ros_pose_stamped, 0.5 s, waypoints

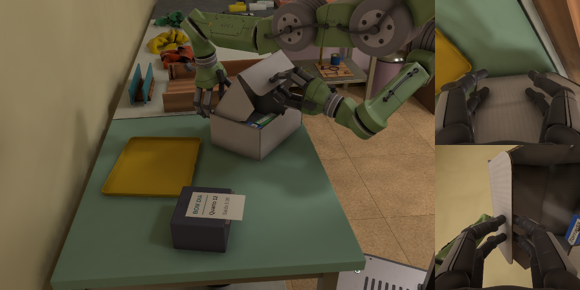R 436 -22 189, 96 -20 18, 18 -4 -98, 3, tips 18 -9 145, 18 10 148, -18 10 148, -18 -9 144. L 612 -17 84, -7 -18 -98, -25 -95 19, 67, tips 18 42 147, 18 -41 147, -18 -42 147, -18 42 147. Base. Camera 151 911 615, 38 -75 -54, -91 -42 -5
right_pose: {position: {x: 0.4355, y: -0.0224, z: 0.1891}, orientation: {x: -0.404, y: 0.496, z: -0.597, w: 0.484}}
right_gripper: {position: 0.0029}
right_thumb: {thumb_x: 0.0184, thumb_y: -0.0092, thumb_z: 0.1449}
right_index: {index_x: 0.0184, index_y: 0.0096, index_z: 0.1479}
right_middle: {middle_x: -0.0184, middle_y: 0.0102, middle_z: 0.1481}
right_ring: {ring_x: -0.0184, ring_y: -0.0093, ring_z: 0.1443}
left_pose: {position: {x: 0.6119, y: -0.0172, z: 0.0836}, orientation: {x: 0.987, y: -0.131, z: -0.025, w: 0.092}}
left_gripper: {position: 0.0674}
left_thumb: {thumb_x: 0.0185, thumb_y: 0.0420, thumb_z: 0.1467}
left_index: {index_x: 0.0184, index_y: -0.0414, index_z: 0.1465}
left_middle: {middle_x: -0.0184, middle_y: -0.0422, middle_z: 0.1467}
left_ring: {ring_x: -0.0184, ring_y: 0.0422, ring_z: 0.1467}
base: {forward: 0.0000, left: 0.0000, turn_left: 0.000}

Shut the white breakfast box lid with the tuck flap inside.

right_pose: {position: {x: 0.3961, y: -0.0155, z: 0.1963}, orientation: {x: -0.485, y: 0.600, z: -0.495, w: 0.400}}
right_gripper: {position: 0.0546}
right_thumb: {thumb_x: 0.0184, thumb_y: -0.0430, thumb_z: 0.1456}
right_index: {index_x: 0.0184, index_y: 0.0342, index_z: 0.1471}
right_middle: {middle_x: -0.0184, middle_y: 0.0337, middle_z: 0.1473}
right_ring: {ring_x: -0.0184, ring_y: -0.0365, ring_z: 0.1468}
left_pose: {position: {x: 0.6111, y: -0.0176, z: 0.0844}, orientation: {x: 0.986, y: -0.137, z: -0.024, w: 0.094}}
left_gripper: {position: 0.0680}
left_thumb: {thumb_x: 0.0185, thumb_y: 0.0423, thumb_z: 0.1468}
left_index: {index_x: 0.0184, index_y: -0.0417, index_z: 0.1465}
left_middle: {middle_x: -0.0184, middle_y: -0.0427, middle_z: 0.1467}
left_ring: {ring_x: -0.0184, ring_y: 0.0455, ring_z: 0.1467}
base: {forward: -0.0003, left: 0.0000, turn_left: 0.000}
